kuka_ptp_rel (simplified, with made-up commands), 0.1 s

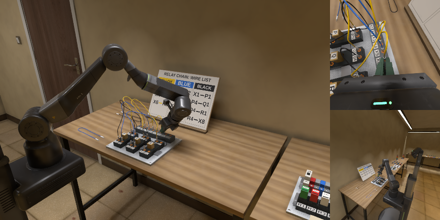R joints 38 62 56 35 85 -129, 550 -292 59, 12 64 -76, 98 -17 0, 5. Torso joints 472. Base. Camera -372 -1022 677, 73 56 -39, 59 -80 -5

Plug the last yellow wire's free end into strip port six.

PTP_REL {A1 0.06, A2 0.16, A3 -0.18, A4 0.09, A5 0.17, A6 0.06}
GRIP(19.6)
